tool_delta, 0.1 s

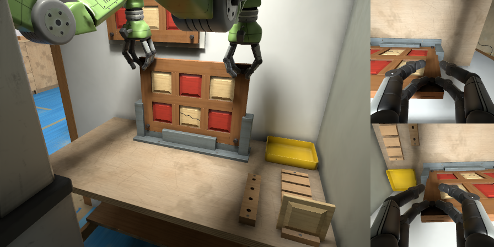R 178 154 737, 4 99 11, -94 0 35, 25, tips 18 -21 147, 18 20 146, -18 13 144, -18 -14 145. L -158 155 863, 4 99 12, -94 0 35, 25, tips 18 20 147, 18 -20 147, -18 -13 145, -18 13 145. Base. Camera 470, 0 41 91, 100 -1 0

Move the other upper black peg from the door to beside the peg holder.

R502501501500500500501t500500500i500500500m500486494r500514494 L502502501500500500501t500500500i500500500m500515493r500485493 B500500500
